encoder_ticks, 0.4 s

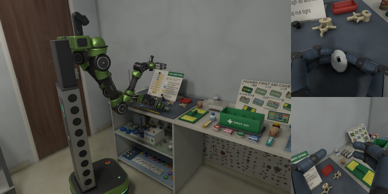R joints -1 11 139 17 -62 88, 630 -248 1228, 91 -42 -8, -42 -90 -7, 54, tips 0 -36 134, 12 35 135, -12 35 135. L joints -45 30 53 -25 -26 128, 675 -200 822, 86 20 -47, 11 -97 -21, 26, tips 0 22 128, 12 -19 129, -12 -24 131. Torso joints 583. Base. Camera -383 -1523 1507, 50 80 -32, 83 -55 -6
2040,2176,3626,2236,1344,3044,54,0,-36,134,12,35,135,-12,35,135,1535,2394,2651,1768,1755,3504,26,0,22,128,12,-19,129,-12,-24,131,583,0,0,2048

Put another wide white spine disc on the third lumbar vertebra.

2040,2176,3626,2236,1344,3044,54,0,-36,134,12,34,134,-12,35,135,1556,2368,2834,1799,1580,3474,24,0,21,128,12,-20,130,-12,-19,130,583,0,0,2048
